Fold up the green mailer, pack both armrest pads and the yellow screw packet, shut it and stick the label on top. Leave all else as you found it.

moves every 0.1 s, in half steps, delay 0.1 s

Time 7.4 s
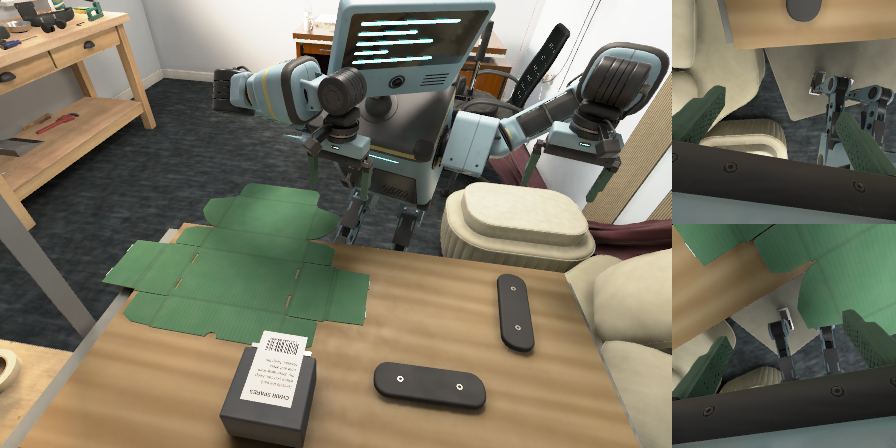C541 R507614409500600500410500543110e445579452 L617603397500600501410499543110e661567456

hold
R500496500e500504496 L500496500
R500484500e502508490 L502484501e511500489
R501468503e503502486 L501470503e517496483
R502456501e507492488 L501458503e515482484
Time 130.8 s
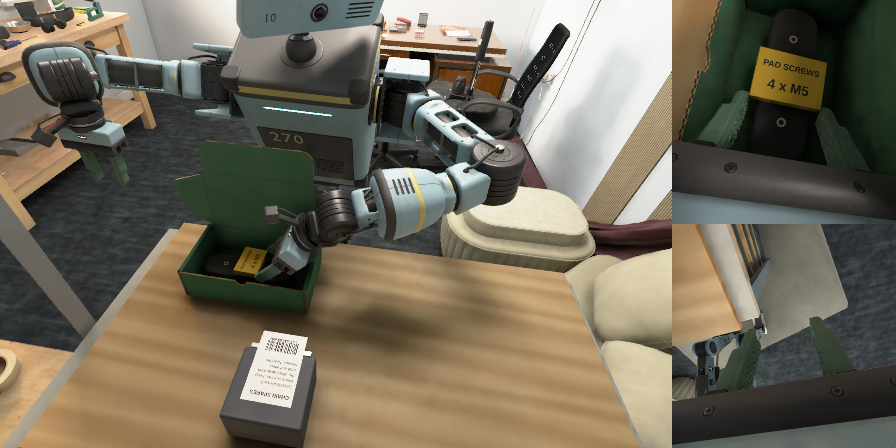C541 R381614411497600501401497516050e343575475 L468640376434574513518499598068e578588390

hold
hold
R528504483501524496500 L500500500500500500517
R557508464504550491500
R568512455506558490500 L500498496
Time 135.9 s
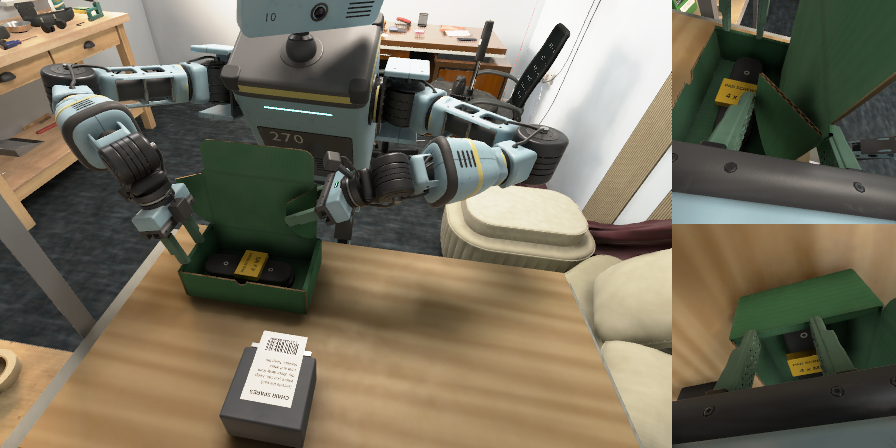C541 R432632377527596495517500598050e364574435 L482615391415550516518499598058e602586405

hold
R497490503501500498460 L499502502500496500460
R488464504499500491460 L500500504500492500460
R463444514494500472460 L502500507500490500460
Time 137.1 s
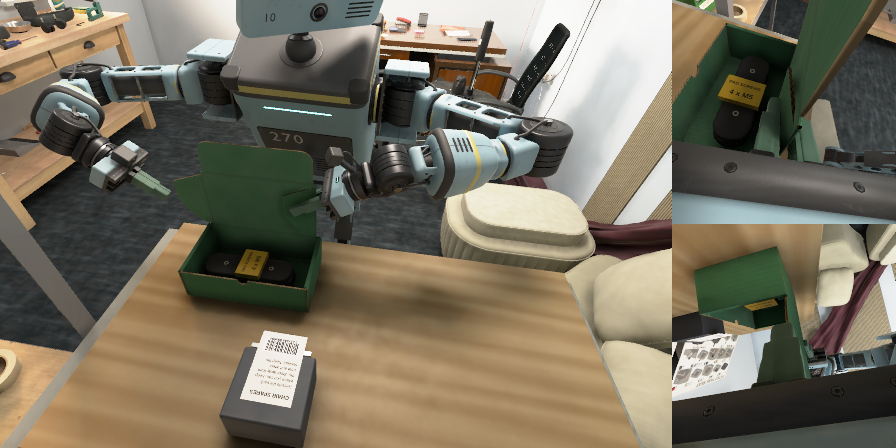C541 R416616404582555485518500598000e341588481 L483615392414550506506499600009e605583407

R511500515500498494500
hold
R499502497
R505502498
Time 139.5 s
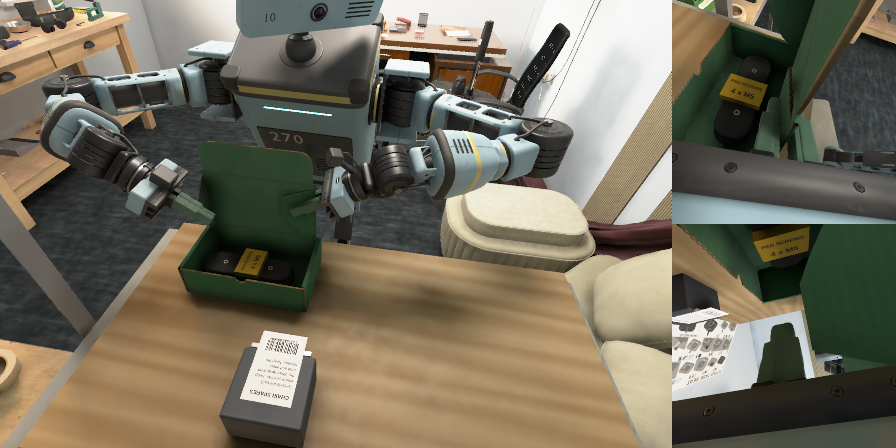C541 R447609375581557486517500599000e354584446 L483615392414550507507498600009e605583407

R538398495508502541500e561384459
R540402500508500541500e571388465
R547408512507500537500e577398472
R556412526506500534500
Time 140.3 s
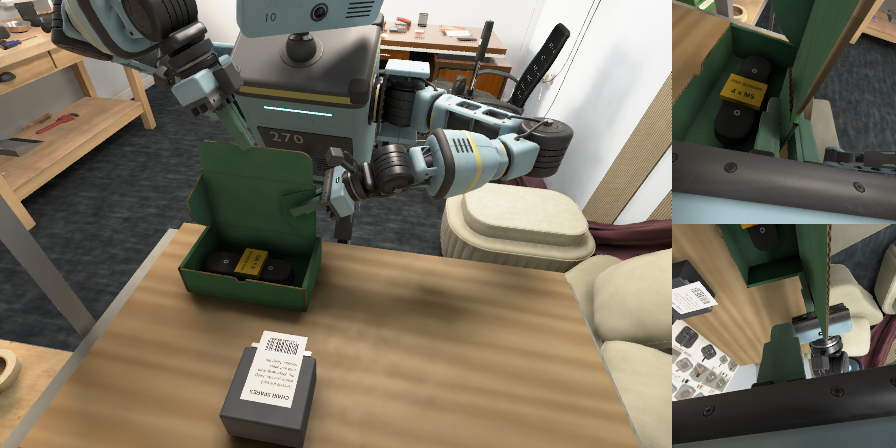C541 R470573384541591493517500598000e385543434 L483615392414550506507499600009e605583407

R544510542502500511500e533494487
R514504514
hold
hold
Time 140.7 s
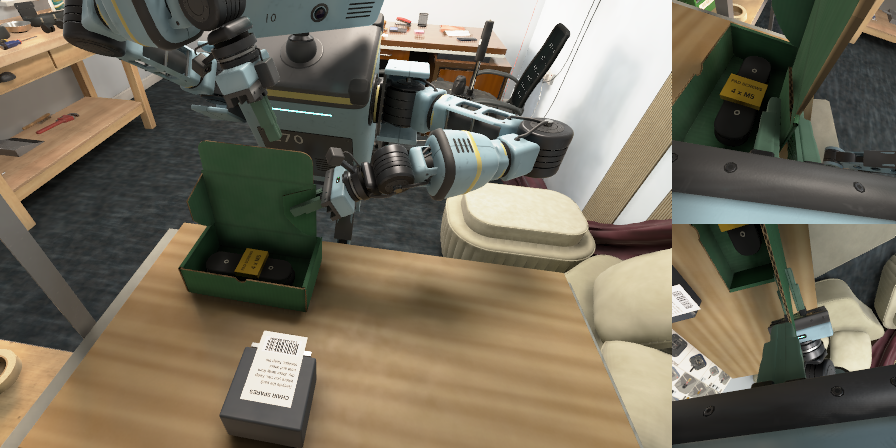C541 R478575392534594494518500598000e393540431 L483615392414550506507498600009e605583407

hold
hold
hold
R501500498
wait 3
R498520512 L499500497502498501500
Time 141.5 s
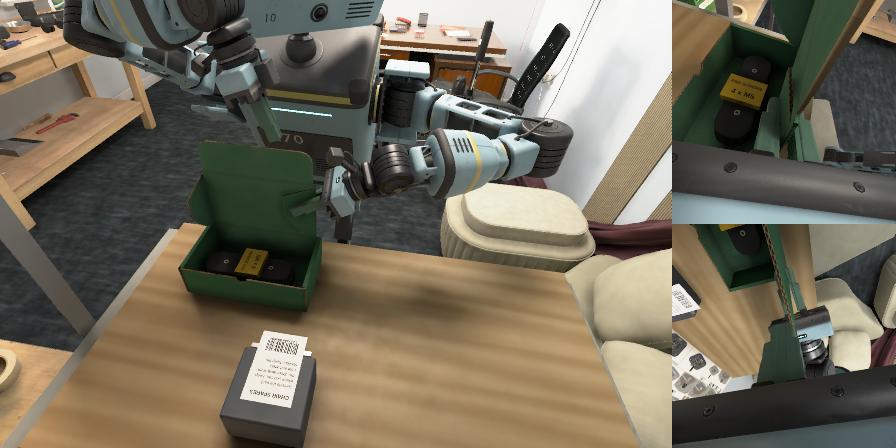C541 R478575391534594494517500598000e393540431 L483615392414550506507498600009e605583407

R495538519500498500500 L499500497504498500500
R494534500 L500500496507500498500
R493520474 L500500496507500498500
R494516459 L498500493509500499500
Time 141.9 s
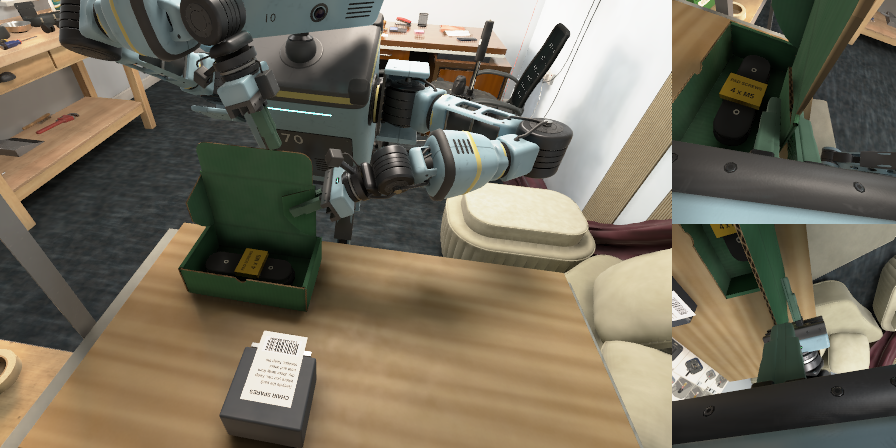C541 R477580393534594494516500599000e390543431 L483615392414550508506495600009e604584407

R492520454 L498500493509500499500
R489528444 L499500491511500498500
R489536438501500503500 L497500490516500498500
R488548436 L498500489519500496500
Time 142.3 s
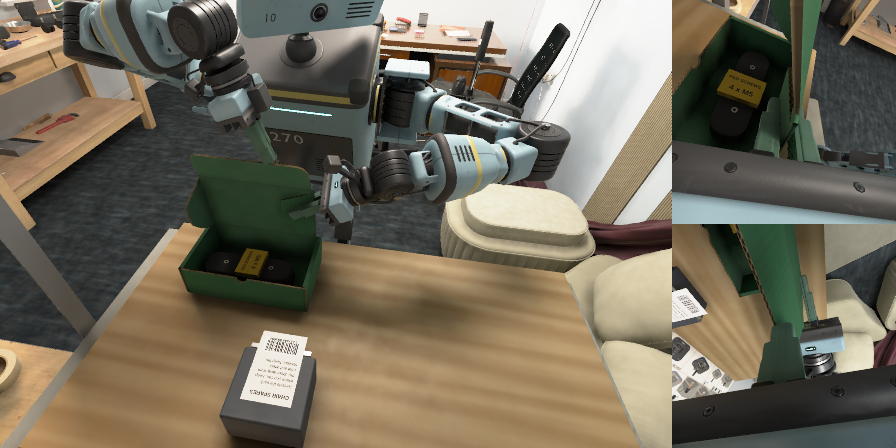C541 R475583383535593494516501599000e392546427 L482615390415551512506487599009e603585405

R489558438 L497502486520500497500
R491568445504500500500e516536474 L497502486523498496500
R492572454506500500500 L497504486523498496500
R495550474 L498502489516498498500
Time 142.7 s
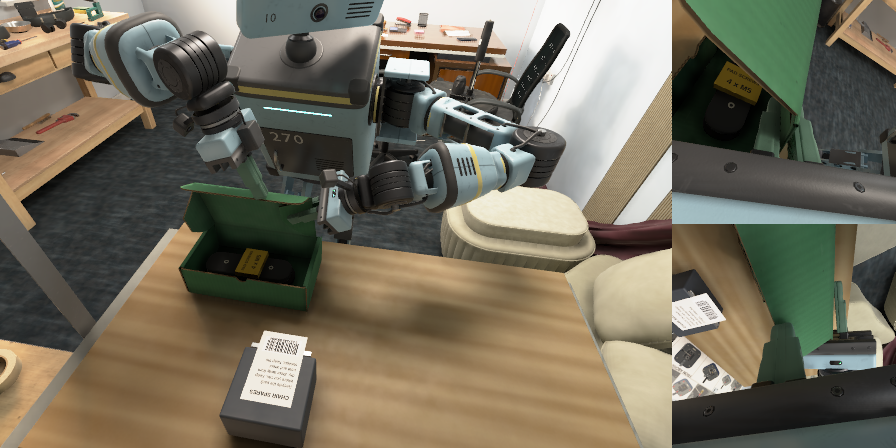C541 R473593370535594495516500599000e395553422 L482616388416551520506471596009e600586403

hold
hold
R499504502
R499510497502500501500 L500500496502500501500
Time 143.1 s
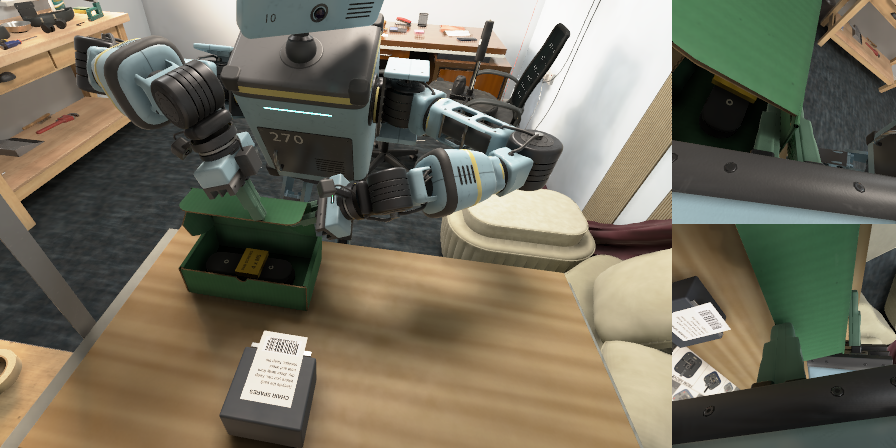C541 R472599366534594496516498599000e396556420 L482616387417550524505465593009e599587402

R498534489509500499500 L498504489516500498500
R495560479513500499500 L496508481530500494500e477506483
R495580479516500498500 L494512476539498493500e473508481
R497584486516500498500 L495516474543498493500
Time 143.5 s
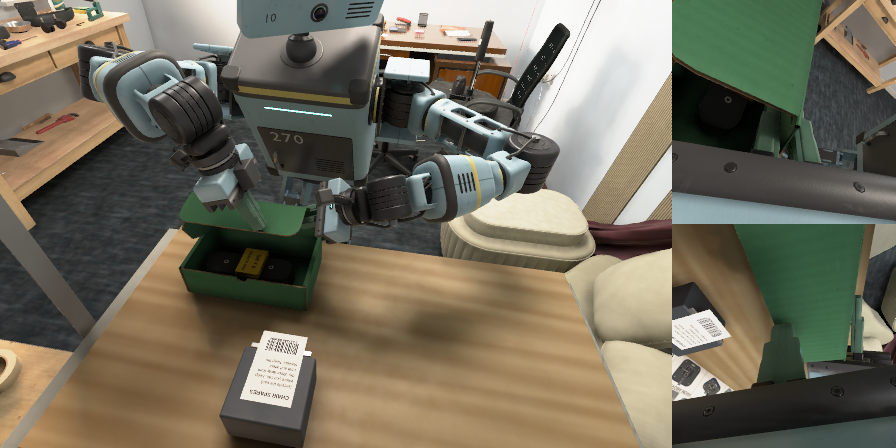C541 R472605364535594500517494598000e398560418 L481617385418549530505454589009e596588400

R500574496516500498500 L494518476541498492500e469534482
R501568503515500499500 L495520479541498492500e468546483
R502554507513498499500 L496520481540498492500e471546487
R502542507511498498500 L496520483537498493500e472542489
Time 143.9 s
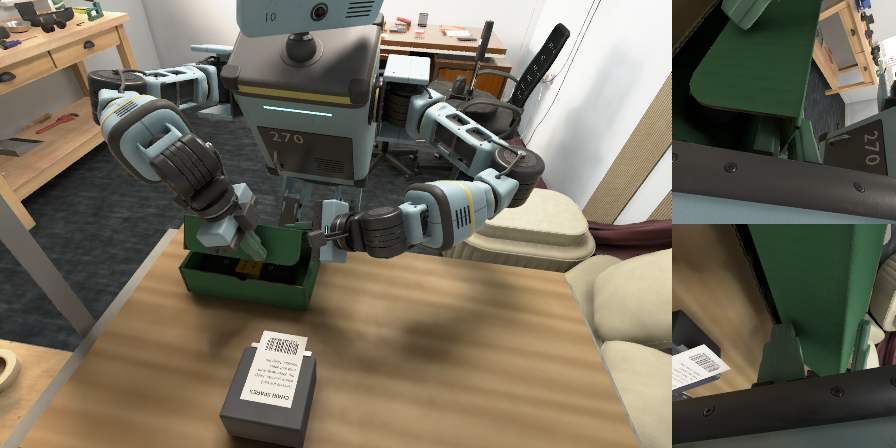C541 R472620362537592511517482597000e400570414 L481621380421542545502428570009e589595396

R501532503509500499500 L497522486534498494500e473538492
R501526498 L497522486533498493500e475540497
R500518494 L498524489531496492500e477544498
R498506489 L497524490528496494500e480540501
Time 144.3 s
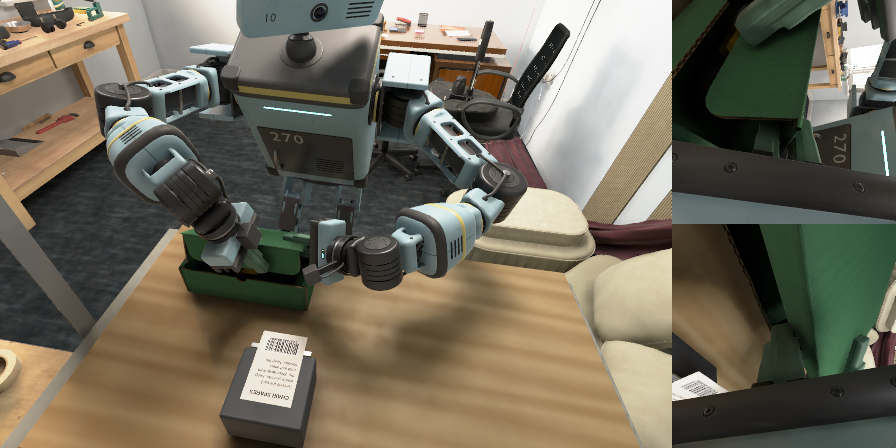C541 R472628362537591516516477596000e402575413 L480624377423533555498413549009e583604394

R497474480494500500500 L498518493517498494500e489524502
R496442477487500501500
R494422487484500502500
R493422502481500504500
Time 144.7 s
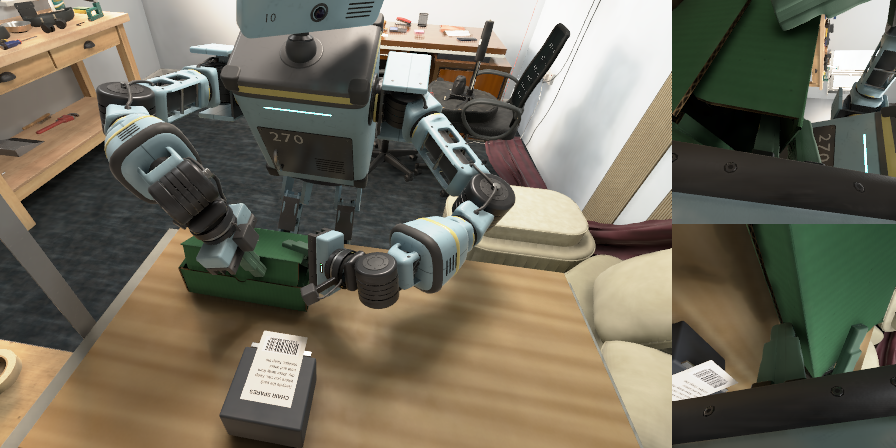C541 R471624358537592511516482597000e403573413 L480627376424527559496408538009e580609394

R494450532481500504500 L498504499501498498500
R495482558484500502500
R494512560487500501500e444478528
R496532545491500501500e462488520
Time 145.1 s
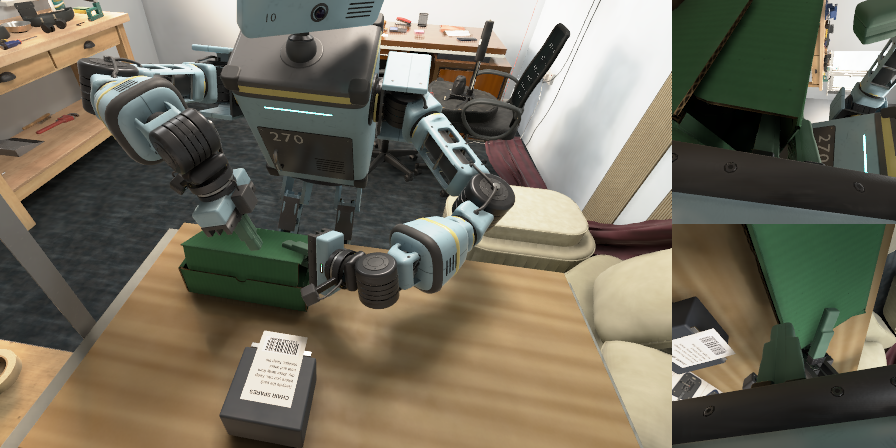C541 R470613364535594499516495599000e395564418 L480627376424527558496408538009e580609394

R499536525e480506507
R499528508500500500500e494510500 L500504500
R500514500e496506500 L500504500501498498500
hold
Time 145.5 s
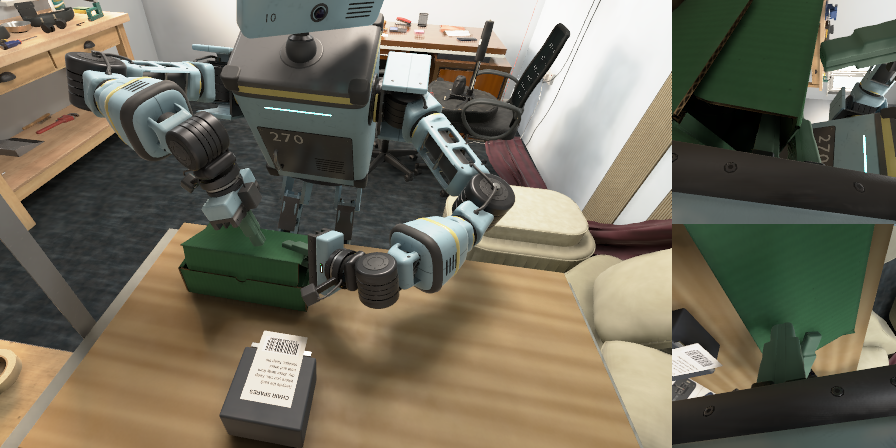C541 R469619370534594494517500599000e389564420 L480627376423527558496408538009e580609394

hold
hold
L500504500501498498522
hold
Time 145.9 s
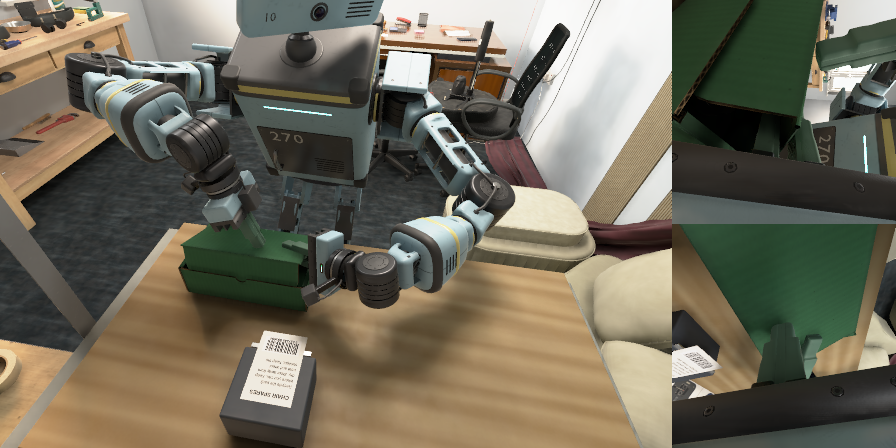C541 R469620370534594494517500599000e389564420 L480627376423527558496407538009e580609394

hold
hold
hold
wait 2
L508496495
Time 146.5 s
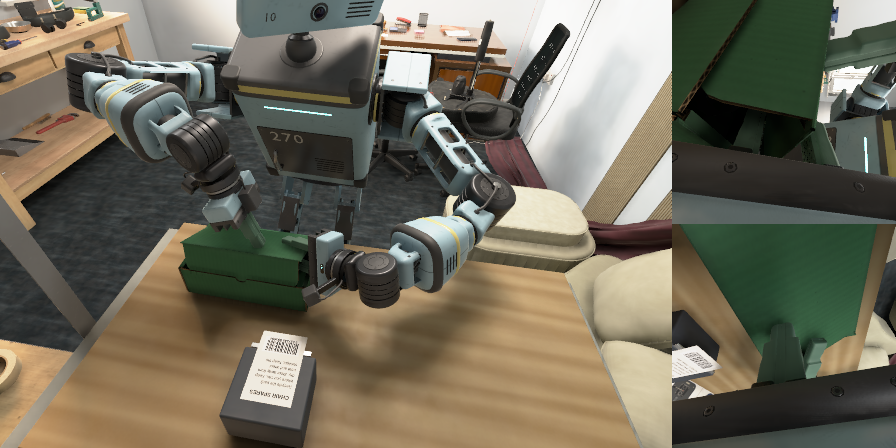C541 R469620370534594495517500599000e389564420 L480627376423528557494407538031e581609394

L520492486e502506501
L537486471e504514506
L552482460e506514507
L565478452
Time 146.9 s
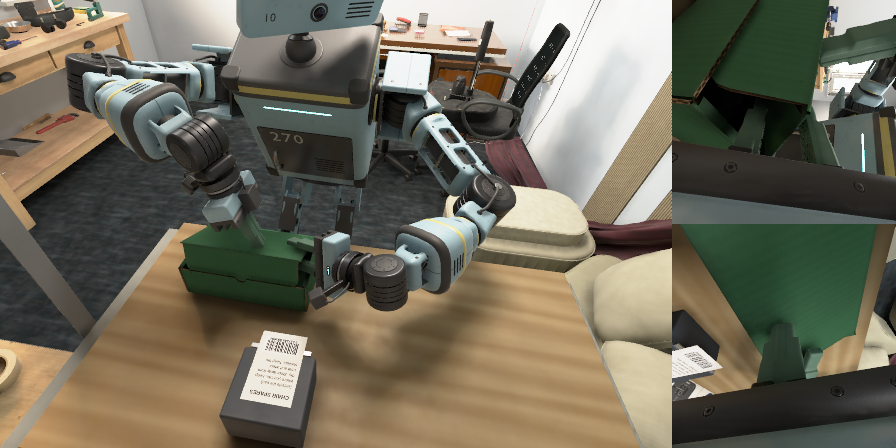C541 R469620370534594494517500599000e389564420 L484626373423528558494407538031e582610395

L565476452
L548462458491502496500
L525456469480506490500
R499506497 L504474474464510482500
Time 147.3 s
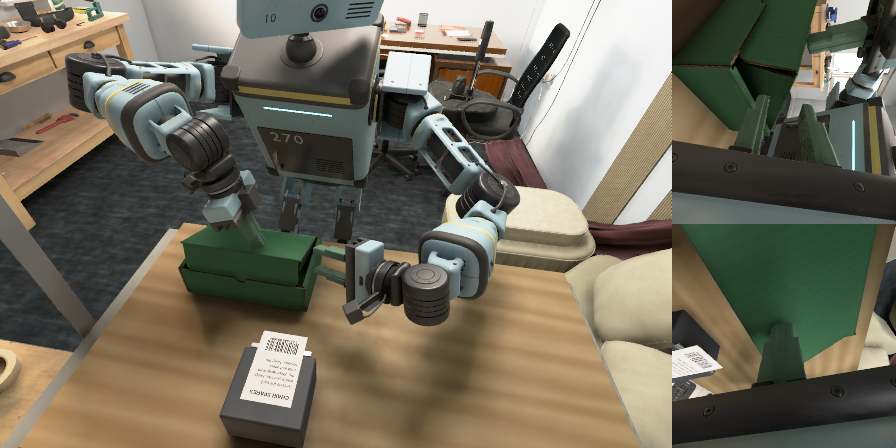C541 R469620370534594495517500599000e389564420 L497619363424530557494409540031e583608394

R500514494 L490502477451510477500
R499530491 L483514476445512475500
R498540489 L482516474444512472500e482454487
R499546491 L483516472444512472500e485454490
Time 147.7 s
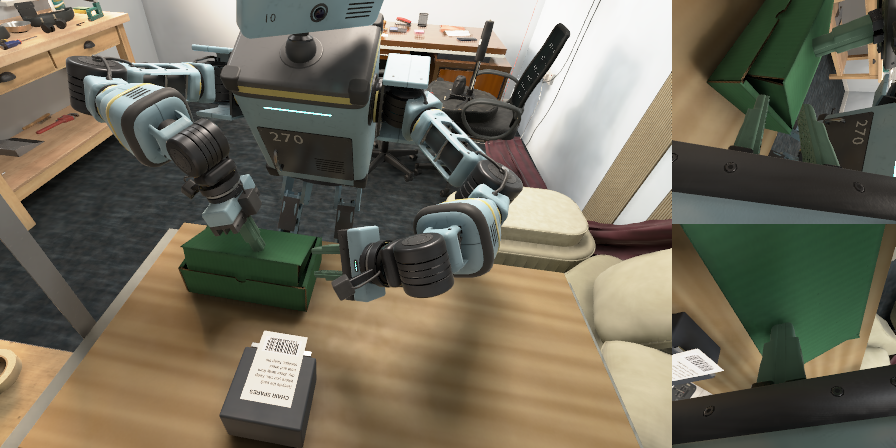C541 R469622369534594494517500599000e389566420 L496618357435559548485429568031e579599391

R498546493 L485514473444512474500e488462493
R501540498 L485512471444512474500e489466496
R500532500 L486510469444512474500e489466496
R500518500 L484510470444512474500
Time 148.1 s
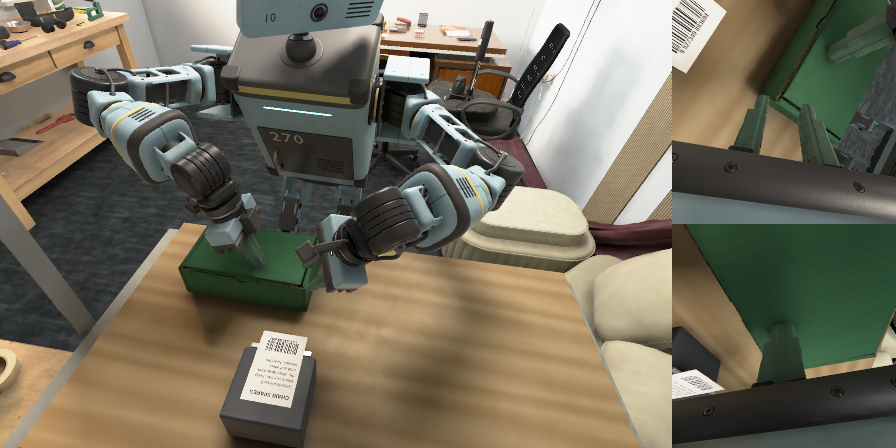C541 R469631368534594494517500599000e390570418 L493621351453586522483467593031e575590389

R500504500 L484508470444512474500
R500478500 L487506467446512473500
R497448503 L485504466446512473500
R476432512499500502500 L484500468444512474500
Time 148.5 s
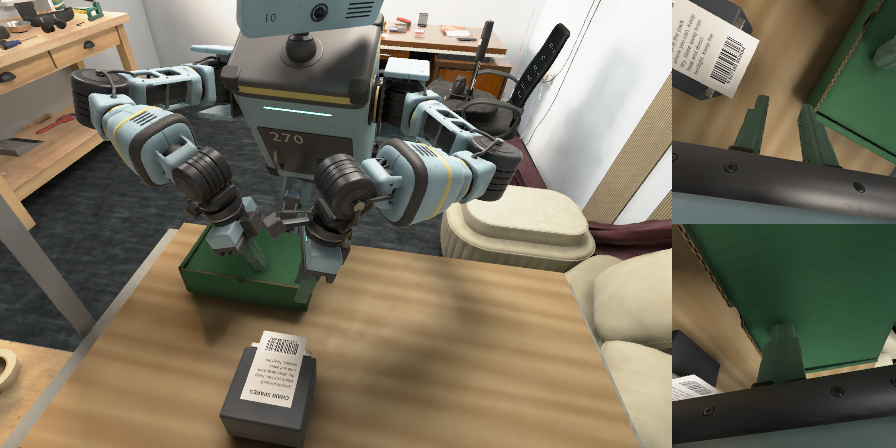C541 R469631368534594495516500599000e390570418 L490623344472595487490511599031e572584388

R451440526500500506500 L484500470444512474500
R421462538503500510500e446470539 L482500469442512473500e478482496
R400484548502500511500e431478553 L483498472447510477500e475484497
R393496551502500511500e426484559 L489496483467506485500
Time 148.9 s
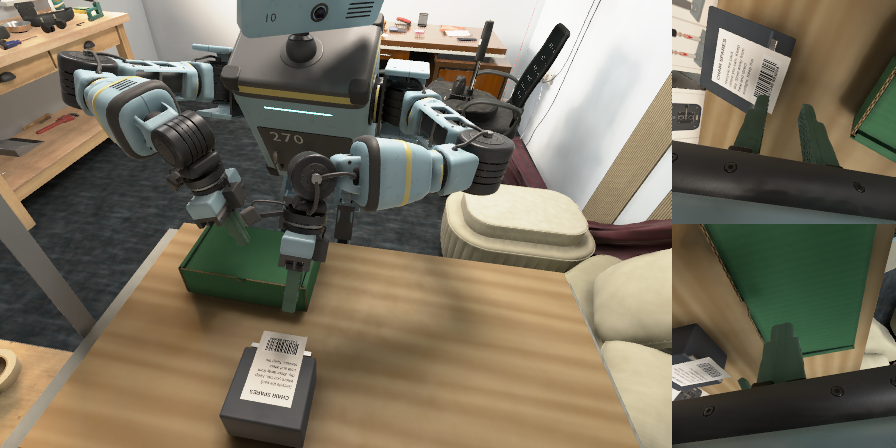C541 R459619373530595495516500599000e382563424 L486623338487585449506552585031e567580387

R394496554504500512500
R393494556504500512500
R391496555504500512500 L500502500
R392496553502500511500
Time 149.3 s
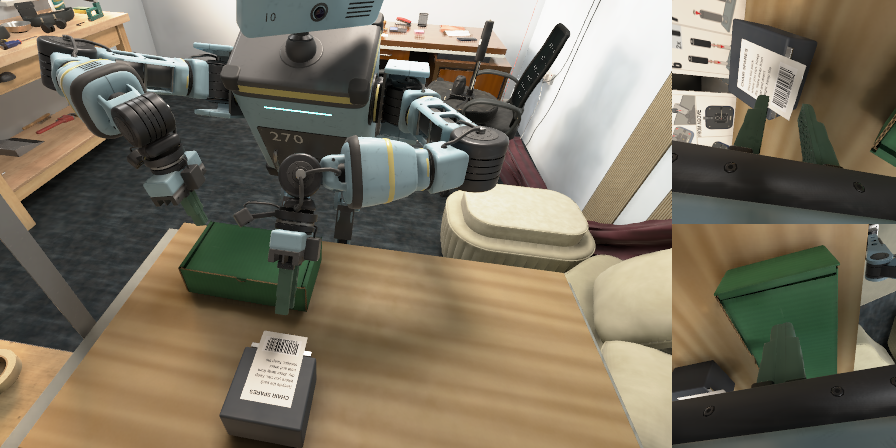C541 R435618385522598496517500599000e366561439 L485623335490577437512563577031e565579386

R392496553502498511500e445504577
R392494553503498514500
R394494554503500514500
R394496554504500512500
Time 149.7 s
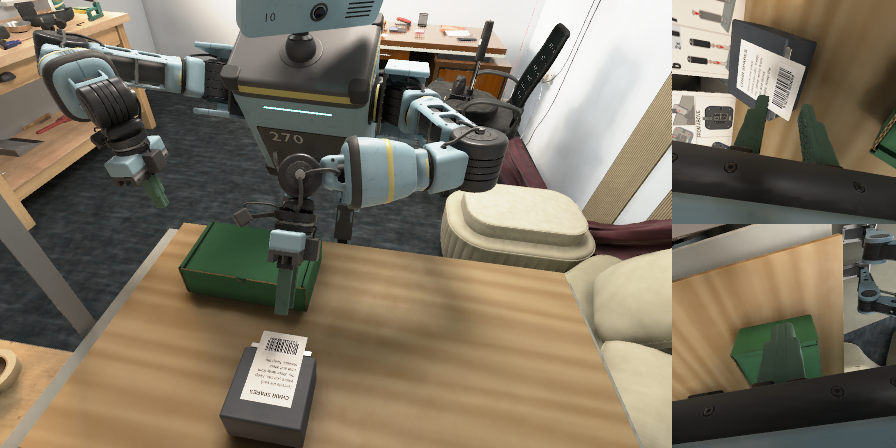C541 R411617396513599497516501599000e353563456 L484623336490578438512563577031e565579386

R390496552504500512500
R390494552503500514500e469524582
R400494549501500513500e478520573
R438496532502500507500
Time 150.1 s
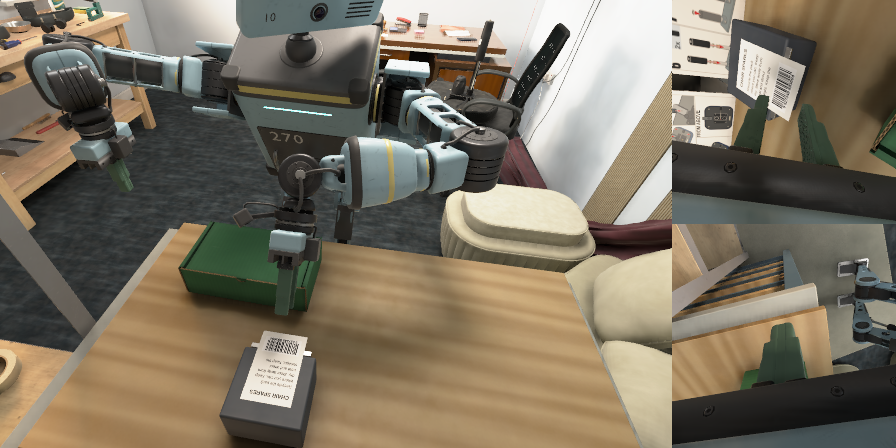C541 R388616408504600499516500599000e345569473 L484623335490578438512563577031e565579386

hold
R496500499
hold
hold
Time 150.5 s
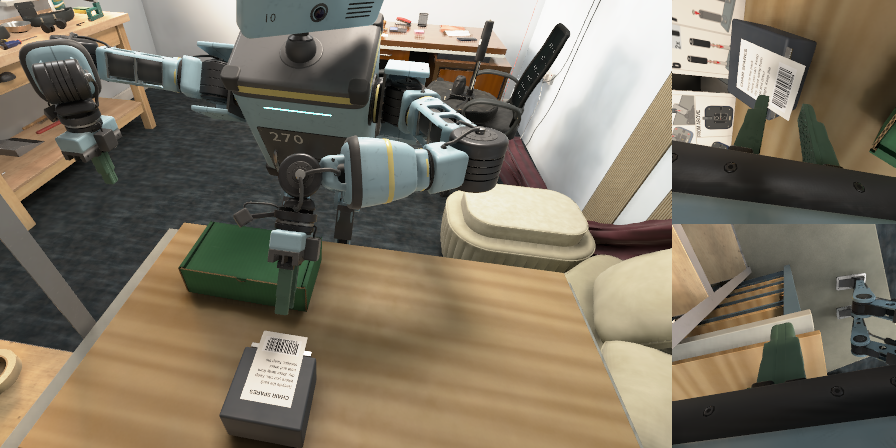C541 R380615412501600500516500599000e343571480 L485623335490578438512563577031e565579386

hold
L505524482500502500519
L507546466
L505548465500502500500
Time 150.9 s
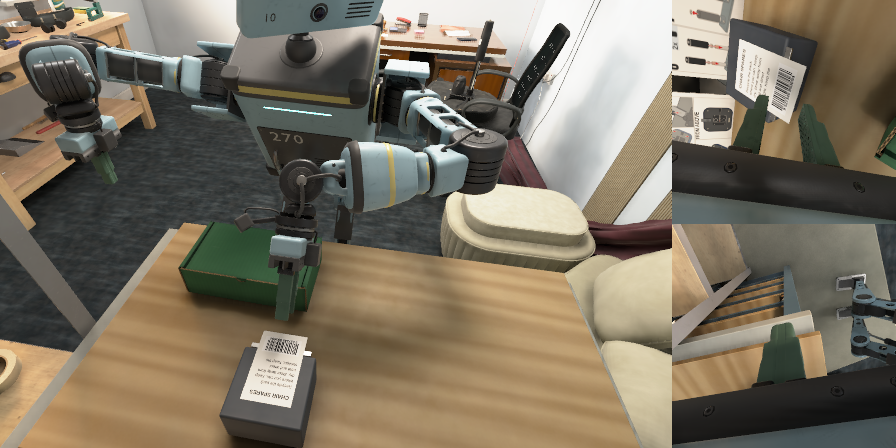C541 R380615412501600500516500599000e343571479 L485626333490578438512563577039e565580386

L499532476
L498516489
L499504497
hold
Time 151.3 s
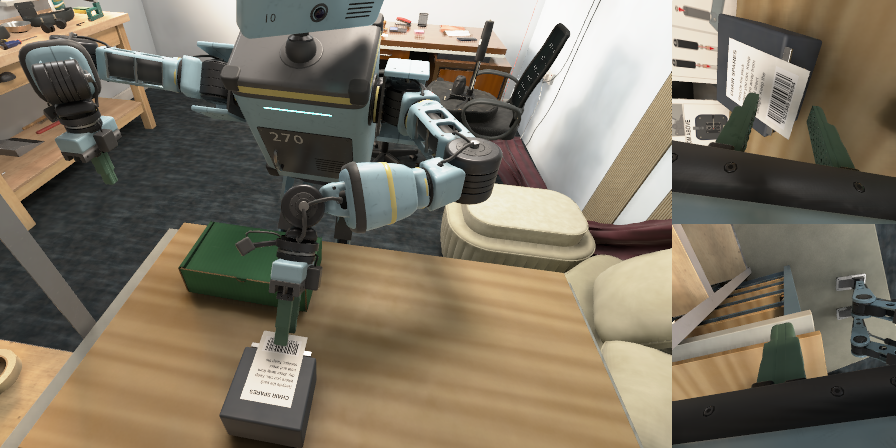C541 R380615412501600500516500599000e343571479 L485632329489578438513563576050e564584386

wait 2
L498496493500500500460
L498490489500500500460
L498490489500500500460
L499492491500500500464
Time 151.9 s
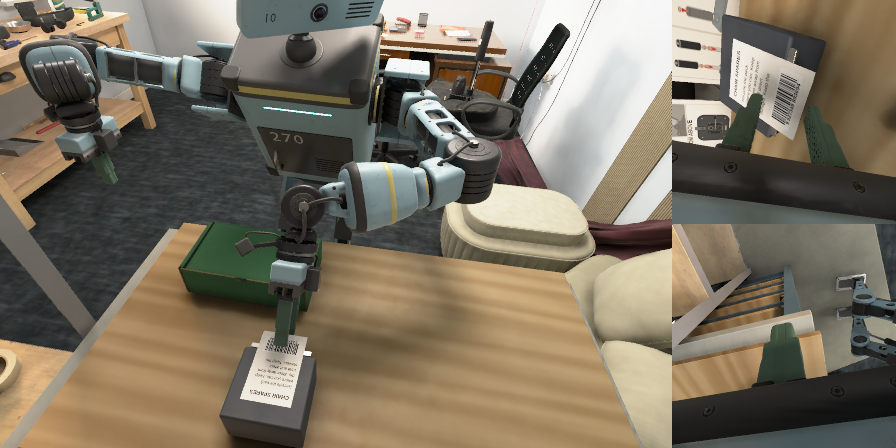C541 R380615412501600500516500599000e343571479 L485631327489578438513563577036e563584385

hold
L498502493
L500498496
L498484493
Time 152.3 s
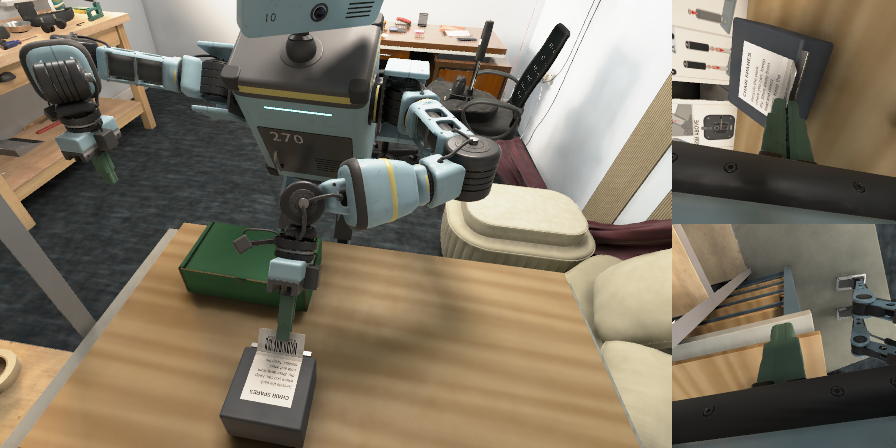C541 R380615412501600500516500599000e343571479 L485629326489577437513564576000e563583385

L498460484
L495444479e485466501
L495432479
L497426480
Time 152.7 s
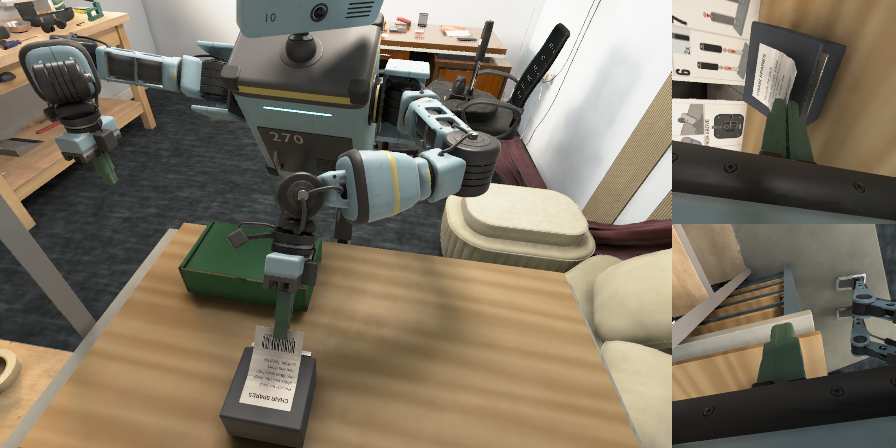C541 R380615412501600500516500599000e343570479 L484622323489578438513563577000e561579385

L499434485
L498442489
L498466493
hold
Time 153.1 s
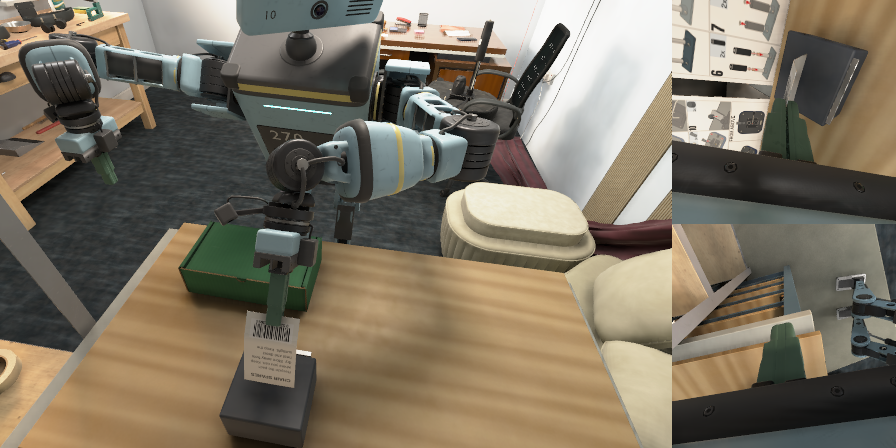C541 R380615412501600500516500599000e343570480 L483607319489577438513563576000e558573386

L500500500
hold
R508500497500500500536 L498500506500504500500
R543500478498500493500 L487500529500524500500
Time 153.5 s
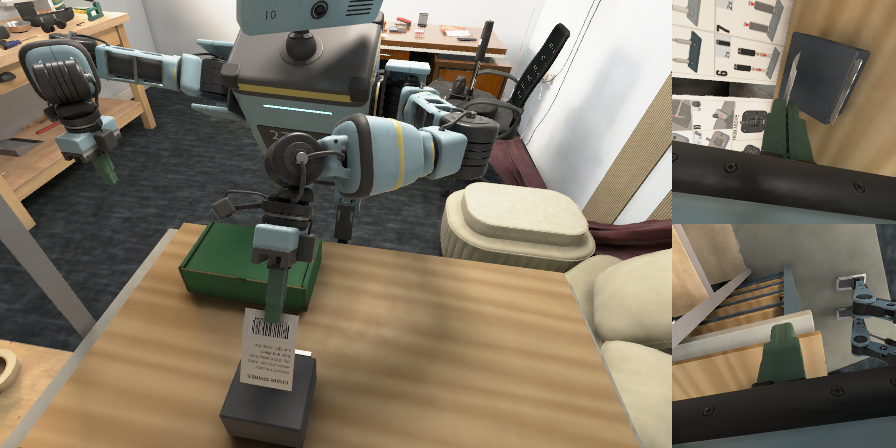C541 R380615412501600500516500599000e343570480 L483606319489577438513563576000e558572386

R581502456498500484500 L476500557499546502500
R600502446497500480500 L471502570499558502500e550506508
R602502447497500480500 L470502572500560500500
R599502448497500480500 L468500573500560500500
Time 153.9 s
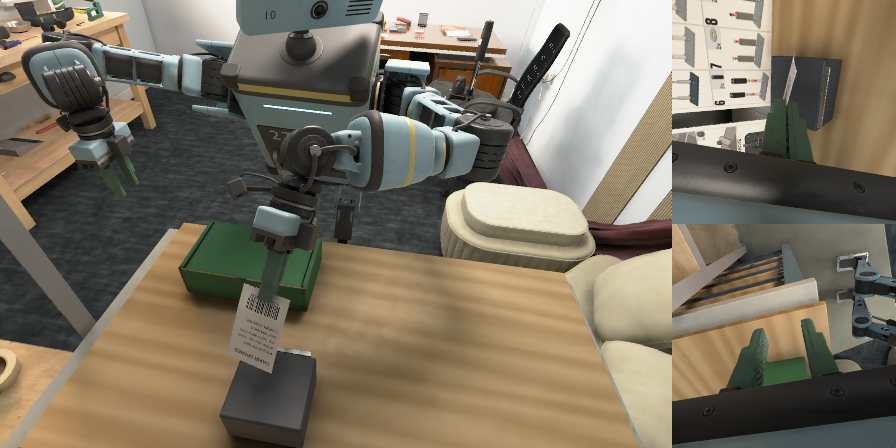C541 R394616404510599499516500599036e346567469 L479606330472577443534564569000e566573387

R599502448495500479500e533484436 L467502575502560501500
R602502447495500479500 L471504577502560501500
R600500446495500479500 L473502577499560502500
R600500446495500479500 L471500575499560502500e512512502
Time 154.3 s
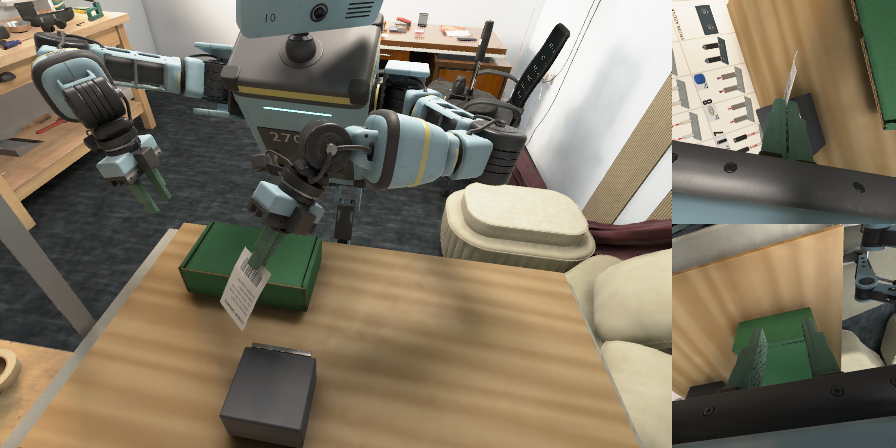C541 R416616393525597496516500599036e353564454 L472606347450578462561563548000e572577388

R592500450496500481500 L473502577500560500500
R556500470498502489500 L474502578500558500500
R519500490 L474504580500560500500
L474502578500560500500
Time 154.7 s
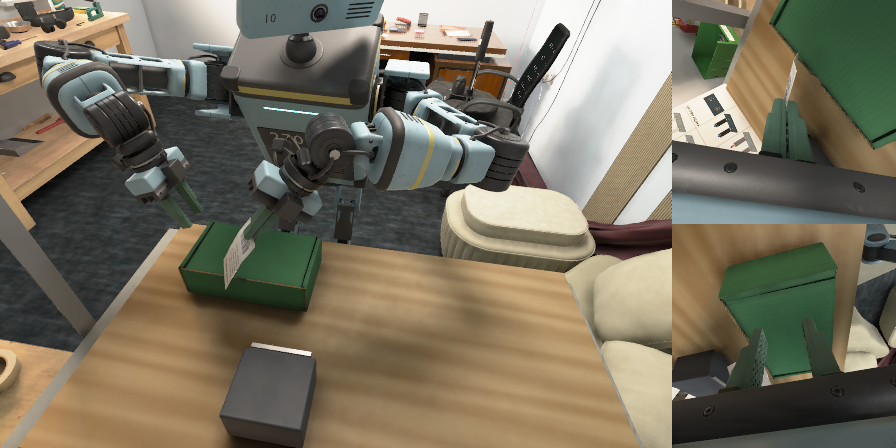C541 R435616383537593495516499599036e361565442 L466607363437577488575564517000e574580388

R500500500 L478506573502556501500
R514504497 L489530545502534501500e491522496
R528508494 L503556514500512500500e510526502
R540514492e522496476 L524564499e527532508
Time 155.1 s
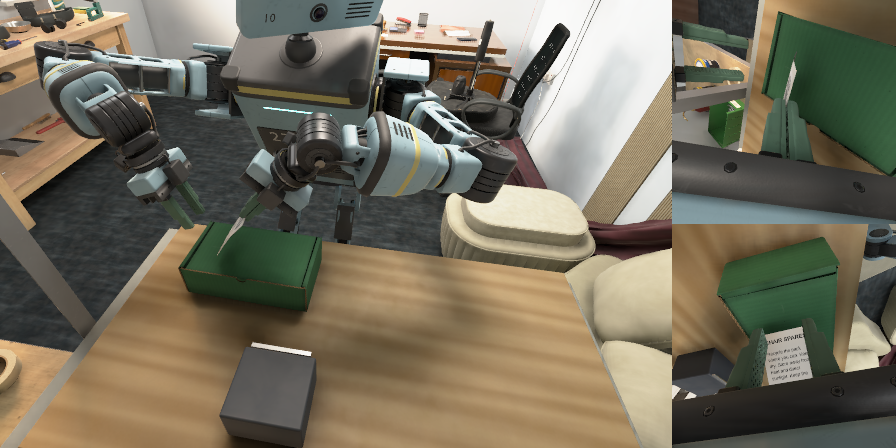C541 R436616383537593494517500599036e362565442 L462609378437577512576564489000e570585387

R548518493e529492470 L537558493e540534513
R550520491 L534556494e537530514
R550528493 L526560495e524532511
R546538492 L513546499e514522508
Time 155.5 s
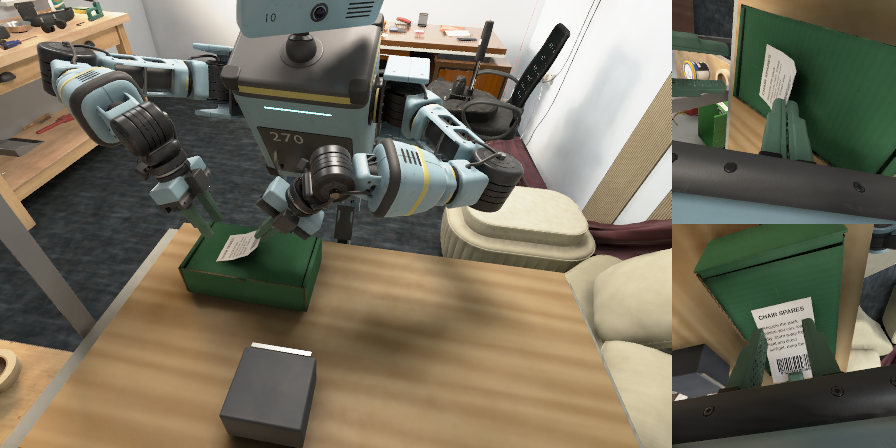C541 R446620381537593494517500599036e367564436 L468623377437577512576564488000e577592389

R537548493 L505530498
R523552496 L503516499
R511544498
R504526500
